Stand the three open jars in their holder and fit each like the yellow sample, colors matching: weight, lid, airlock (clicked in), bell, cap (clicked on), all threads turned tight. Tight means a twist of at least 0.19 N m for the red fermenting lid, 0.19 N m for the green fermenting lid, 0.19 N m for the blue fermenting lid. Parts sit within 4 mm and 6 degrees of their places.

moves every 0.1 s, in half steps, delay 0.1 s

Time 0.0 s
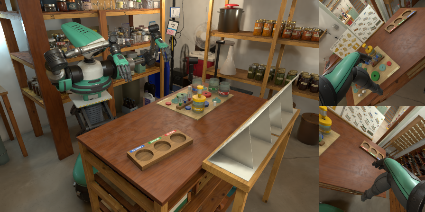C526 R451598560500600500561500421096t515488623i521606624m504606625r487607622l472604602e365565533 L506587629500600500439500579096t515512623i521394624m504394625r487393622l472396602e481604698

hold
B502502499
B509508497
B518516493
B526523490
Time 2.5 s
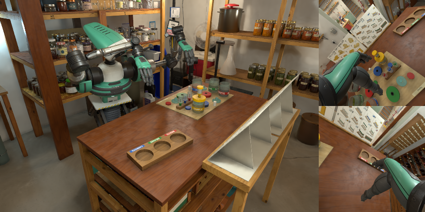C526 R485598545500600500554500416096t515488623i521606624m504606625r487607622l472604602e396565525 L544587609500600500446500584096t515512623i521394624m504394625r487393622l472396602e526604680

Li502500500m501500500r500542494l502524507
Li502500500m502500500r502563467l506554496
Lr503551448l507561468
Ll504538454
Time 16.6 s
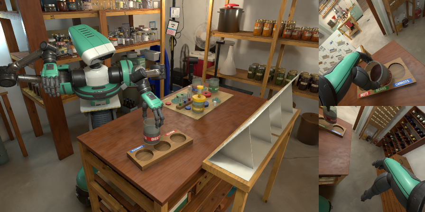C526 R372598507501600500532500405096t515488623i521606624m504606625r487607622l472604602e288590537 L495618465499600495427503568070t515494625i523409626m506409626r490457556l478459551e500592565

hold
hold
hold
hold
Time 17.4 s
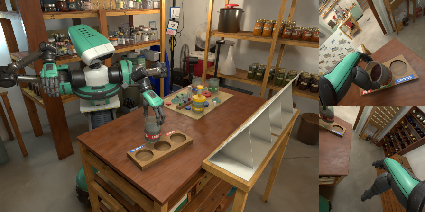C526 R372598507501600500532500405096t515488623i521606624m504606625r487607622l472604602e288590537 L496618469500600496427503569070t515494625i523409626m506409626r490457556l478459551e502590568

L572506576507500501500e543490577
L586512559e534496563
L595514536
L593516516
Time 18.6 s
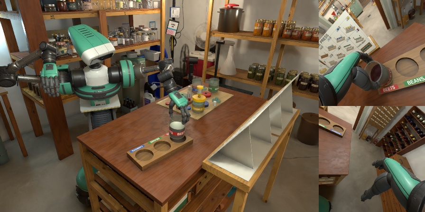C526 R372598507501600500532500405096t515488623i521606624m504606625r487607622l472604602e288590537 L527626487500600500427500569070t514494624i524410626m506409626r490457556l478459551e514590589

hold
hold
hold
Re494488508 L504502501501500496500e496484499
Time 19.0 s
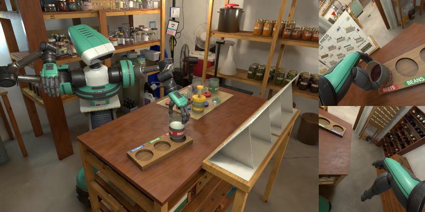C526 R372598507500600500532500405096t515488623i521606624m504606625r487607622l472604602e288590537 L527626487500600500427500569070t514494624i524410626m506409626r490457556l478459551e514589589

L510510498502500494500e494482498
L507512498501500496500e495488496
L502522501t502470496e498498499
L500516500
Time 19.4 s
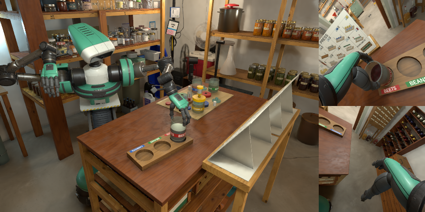C526 R371598507500600500532500405096t515488623i521606624m504606625r487607622l472604602e287589538 L528629486503600501427501569070t514494624i524410626m506409626r490457556l478459551e514587588

L499522502
L499520502
L499512502
hold
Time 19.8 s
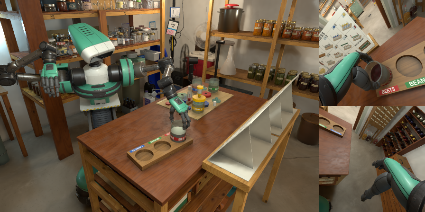C526 R372598507500600500532500405096t515488623i521606624m504606625r487607622l472604602e287589538 L528634486503600501427501569070t515494624i524410626m506409626r490457556l478459551e514588588

L500500503
hold
hold
L501500498t502477498i499511500m500511499
L503498497t501492500i500504500m500504500
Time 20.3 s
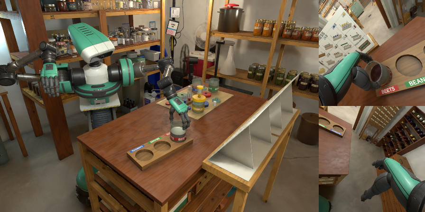C526 R371598507501600500532500405096t515488623i521606624m504606625r487607622l472604602e287589538 L528634486503600501427502569070t515495624i524410626m506409626r490457556l478459551e514588589

Lt500501500i500499500m500499500
L501498498i500498500m500498500
Lt499501500i500497500m500497500
L500496500i500497500m500497500
L500484500499500502500t500505500i500494500m500494500r500501501l500501501
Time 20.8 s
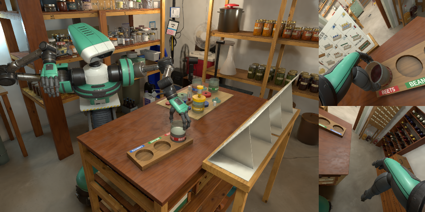C526 R371598507501600500532500405096t515488623i521606624m504606625r487607622l472604602e287589538 L529634486503600501427501569076t515498624i524408626m506407626r490457556l478459551e514588588

L500472500t500509500i500492500m500492500r500501502
L502470501499500504500t500509500i500495500m500495500r500502506l500501504
L502472501t500503500i500499500m500499500r500501504l501501504
L502482501m500501499r500502507l501501506
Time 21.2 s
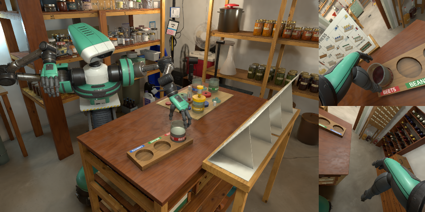C526 R372598507501600500532500405096t515488623i521606624m504606625r487607622l472604602e287589538 L529630486501600500427501569093t515507624i524399626m506400626r490458558l478460552e513587588

Lt500498500r500501505
Lt500499500r500501504l500501504
Lr500500502l500500502
hold
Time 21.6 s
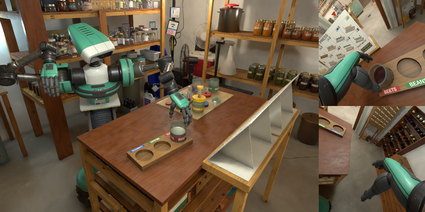C526 R372598507501600500532500405096t515488623i521606624m504606625r487607622l472604602e287589538 L529628486500600500427500569091t515506624i524400626m506401625r490460565l478461559e513586588

hold
L500500500
hold
L500502500
L500500500
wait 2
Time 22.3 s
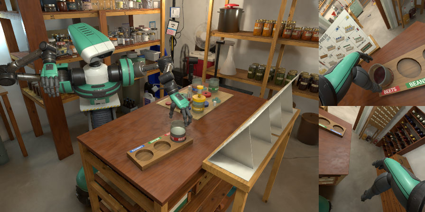C526 R372598507501600500532500405096t515488623i521606624m504606625r487607622l472604602e287589538 L529628486501600500427500569091t515506624i524400626m506401625r490460566l478461559e513586588

R499494502 L499494502e496486502
R497480503e506496489 L499478502e486456504
R499464504498500499500e510488485 L499460502e481434505
R499452504e511476486 L499448504497500500500e478424505
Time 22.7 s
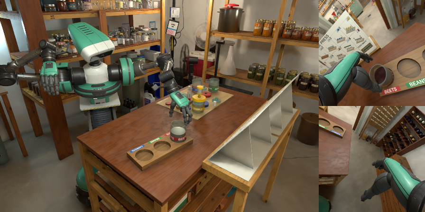C526 R371595507501600500532500405096t515488623i521606624m504606625r487607622l472604602e288589537 L529624486501600500427500569091t515506624i524400626m506401625r490460566l478461559e512582589

R497448503e514474486 L499446504e479432504
R499460502e512476489 L500460503e483448499
R501466498e508476493 L501468498e487456497
R501468498499500502500e507474498 L500470497e488458496
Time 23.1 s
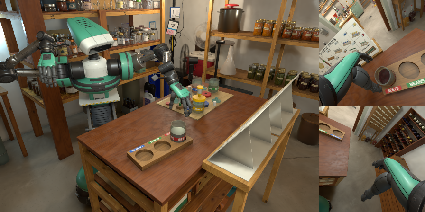C526 R371585508501600499532499405096t515488623i521606624m504606625r487607622l472604602e290583534 L529614487500600499427501569091t515506624i524400626m506401625r490460566l478461559e508567589

R501466498e507472498 L501466498e487456497
R500468500e508476496 L500470500e487458494
R500470500e508480496 L500472500502500501500e488460496
R500476497502500501500e504480498 L500478500e489460494
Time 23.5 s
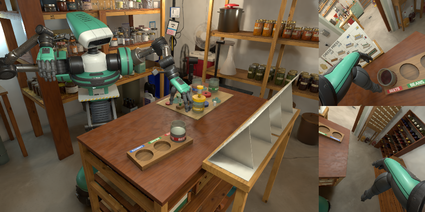C526 R371578508501600499532499405096t515488623i521606624m504606625r487607622l472604602e292578533 L529608486500600499427501569091t515506624i524400626m506401625r490460566l478461559e505558589

R501488496e504490498 L501492498e491470495
Re503502497 Le495488496
L500504500
hold
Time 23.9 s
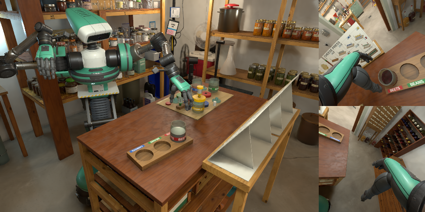C526 R371576507500600500532500405096t515488623i521606624m504606625r487607622l472604602e293576533 L529606486500600500427500569091t515506624i524400626m506401625r490460566l478461559e503552588

R500498500
hold
L503496503501500498500
L511492506500500497500
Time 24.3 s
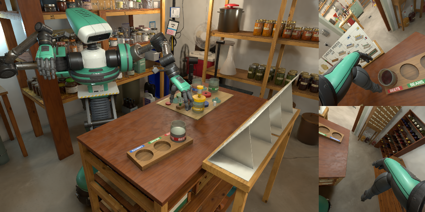C526 R371576507500600500532500405096t515488623i521606624m504606625r487607622l472604602e293576533 L529605486500600500428500569091t515506624i524400626m506401625r490460566l478461559e503552588

L524484512499500494500
L540476520500502490500
L557470528502502488500e504486521
L569462538503502484500e503480528
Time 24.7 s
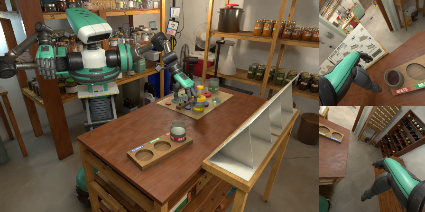C526 R371576507500600500532500405096t515488623i521606624m504606625r487607622l472604602e293576533 L534602488504600500428503569091t515506624i524400626m506401625r490460566l478461559e504551590

L580454547502502481500e505480535
L591450559504502480500e507482542
L603446570505502478500e508482548
L608444585506502477500e507482555
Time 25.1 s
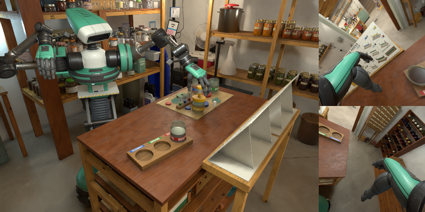C526 R371576507500600500532500405096t515488623i521606624m504606625r487607622l472604602e293576533 L555592501519598503430512571091t515506624i524400626m506401625r490460566l478461559e505547597

L614446600507500475500e508484560
L616452615510500475500e510490564
L614456626515502476500e509492569
L612468638516502477500e509500572
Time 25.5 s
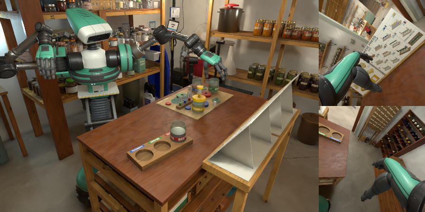C526 R371575507500600500532500405096t515488623i521606624m504606625r487607622l472604602e293576533 L580581525536593509434519572091t515506624i524400626m506401625r490460566l478461559e507544611

L609478645516502480500e507506570
L600496650519502482500e507514570
L591510651521502484500e507520570
L580520650520500488500e505524566
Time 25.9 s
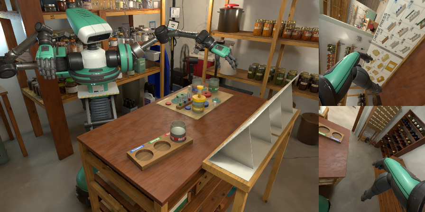C526 R371575507500600500532500405096t515488623i521606624m504606625r487607622l472604602e293576533 L603578557549585520438518576091t515506624i524400626m506401625r490460566l478461559e509546627

L568518645513494493500e503524559
L554506639503482497500e497522554
L541494639492472501500e494518552
L532490642485464506500e491516549
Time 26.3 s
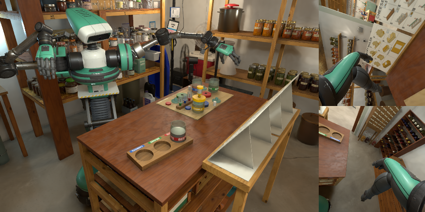C526 R372576507500600500532500405096t515488623i521606624m504606625r487607622l472604602e293576533 L617582589550582529433516572091t515506624i524400626m506401625r490460566l478461559e509551641

L524494638481460508500e491518546
L520506634478460508500e490522544
L512518628478462508500e492526542
L507528619480464509500e493528538
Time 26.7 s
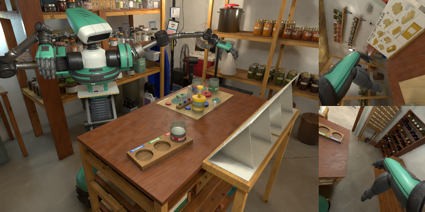C526 R371576507500600500532500405096t515488623i521606624m504606625r487607622l472604602e293576533 L621583619537589527415521548091t515506624i524400626m506401625r490460566l478461559e507556651

L501536609480466512500e495530532
L499542597481468513500e494534526
L495548586483470512500e497532523
L492554573483474512500e498532522
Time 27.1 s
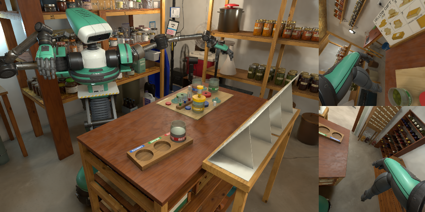C526 R371575507500600500532500405096t515488623i521606624m504606625r487607622l472604602e293576533 L621591639525594522405519526091t515506624i524400626m506401625r490460566l478461559e506563659

L490554564483476512500e498532519
L490554554484478513500e501530511
L490552544486480511500e500532510
L489548535488482511500e499526507
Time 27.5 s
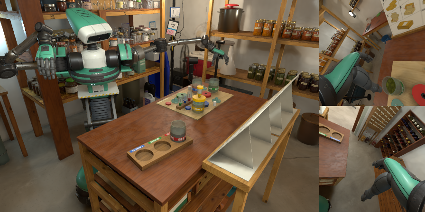C526 R371575507500600500532500405096t515488623i521606624m504606625r487607622l472604602e293576533 L618605654511599511401511504091t515506624i524400626m506401625r490460566l478461559e505570663

L490544528490486510500e501522506
R500500500 L490540522491488508500e501522506
L491534518492490507500e502520504
L493528512494490508500e501516498
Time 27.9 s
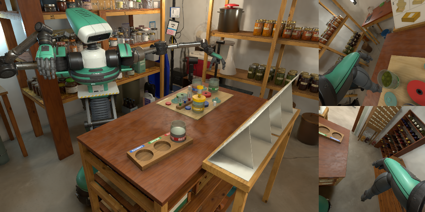C526 R371575507500600500532500405096t515488623i521606624m504606625r487607622l472604602e293576533 L615614659505600504400505493091t515506624i524400626m506401625r490460566l478461559e505576665

L494522508495492506500e500510500
L496514505497496503500e499508502
L497508503499498502500
L499504502
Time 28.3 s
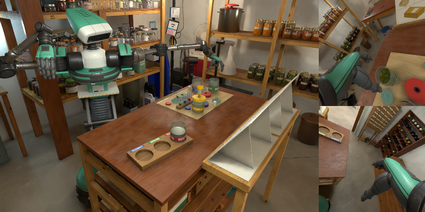C526 R372575507500600500532500405096t515488623i521606624m504606625r487607622l472604602e293576533 L614619661500600500401500488091t515506624i524400626m506401625r490460566l478461559e505578665

hold
hold
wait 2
L500516500t500501500m500499500
L500534500
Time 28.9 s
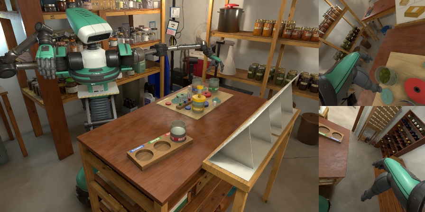C526 R371575507500600500532500405096t515488623i521606624m504606625r487607622l472604602e293576533 L614620661500600500401500487091t515506624i524400626m506401625r490460566l478461559e505579665

L499540502
L499536502
L500520500
L500506500
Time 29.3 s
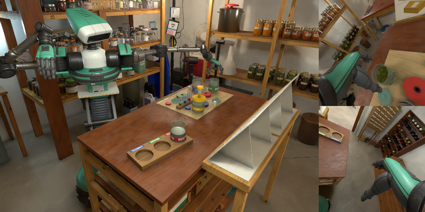C526 R372575507500600500532500405096t515488623i521606624m504606625r487607622l472604602e293576533 L614628661500600500401500487092t515507624i524400626m506400625r490460566l478461559e505580666

hold
hold
L498514496
L498530493
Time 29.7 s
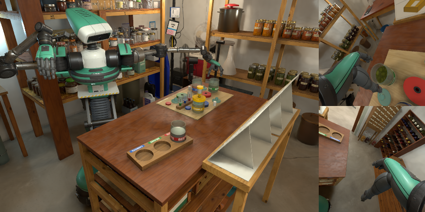C526 R371575507500600500532500405096t515488623i521606624m504606625r487607622l472604602e293576533 L614628661500600500401500487092t515507624i524400626m506400625r490460566l478461559e505581666

L498536496
L498532499t500497500i500502499m500503500
L500524500t500495500i500504499m500506500
L500516500t500495500i500504500
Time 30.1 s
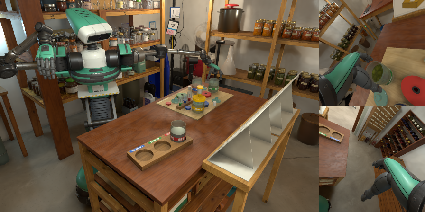C526 R372575507500600500532500405096t515488623i521606624m504606625r487607622l472604602e293576533 L614636660500600500401500487088t515505624i524402625m506401625r490460566l478461559e505582666

L500508500t500496500i500506500m500506500
Lt500495500i500506500m500505500
Lt500495500i500505500m500505500
Lt500496500i499500500m500501500
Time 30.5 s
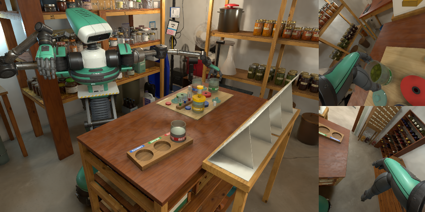C526 R371575507500600500532500405096t515488623i521606624m504606625r487607622l472604602e293576533 L614638660500600500401500487077t515500624i524408625m506407625r490460566l478461559e505583666

Lt500496500i500499500
Lt500495500i500505500m500503500
Lt501484500i500512501m500510500r500500498l501500498
Lt501474498i499517500m500516498r500500497
Lt501471497i498517500m500516498l501500497
Lt501470497i498518499m500516498r500500497
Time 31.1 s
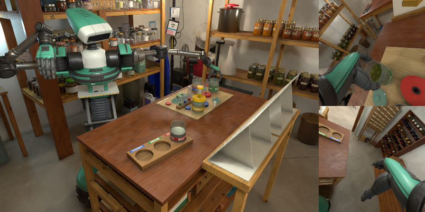C526 R372575507500600500532500405096t515488623i521606624m504606625r487607622l472604602e293576533 L614638660500600501401500487070t515495624i524410625m506410625r490460563l479461557e505583666

Lr500500497l501500498
Lr500500497l500500498
Lr500500497l500500498
hold
L499496502i499517500r500499497l500499498
L498482499
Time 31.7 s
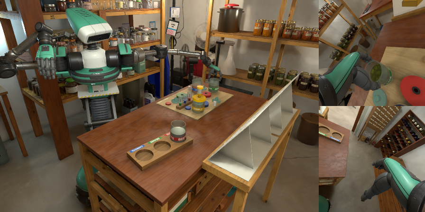C526 R372575507500600500532500405096t515488623i521606624m504606625r487607622l472604602e293576533 L614638660500600501401500487070t515495625i524410625m506410625r490460559l479461554e505583666

L495460493
L484440472498502499500i498516499r499499499l500499498
R496500499501500498500 L471432450498506499500
L460430432500508500500
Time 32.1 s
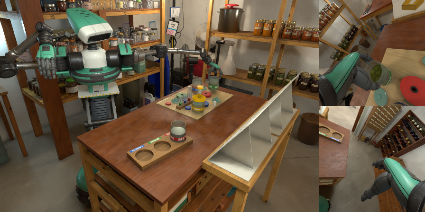C526 R372575507500600500532500405096t515488623i521606624m504606625r487607622l472604602e293576533 L613631657500600500401500488070t514496625i525411626m507410625r490459557l479459552e504580667

L453436421499508502500t503469496r500499499l500499500
L452442417499508502500
L453446415500508500500
L453446415500508500500
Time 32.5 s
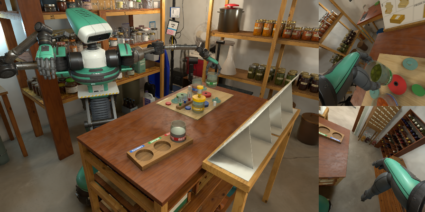C526 R372575507501600500532500405096t515488623i521606624m504606625r487607622l472604602e293576533 L603618641500600500400500494070t515496625i524411625m506410625r490458556l478458551e500576672

L450446416499508502500
L450444416499510502500
L452446417499510502500e510498488
L452446417499508502500e518504481
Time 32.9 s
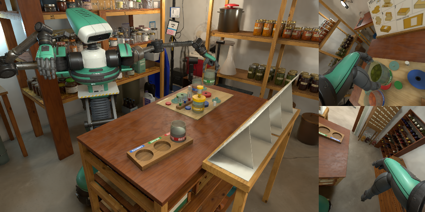C526 R372575507501600500532500405096t515488623i521606624m504606625r487607622l472604602e293576533 L595608625500600500400500499070t515496624i524411625m506410625r490458556l478458551e499573671

L453446415500508500500
L453444418500508500500
L452448417499508502500
L452446417499510502500
